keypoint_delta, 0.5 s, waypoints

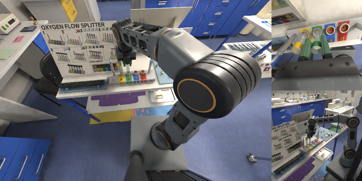R -49 367 412, -2 98 18, 99 0 11, 23. Base. Camera 495, 0 86 52, 100 0 0

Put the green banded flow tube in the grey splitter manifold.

R500510499510500503490500501 B501500500
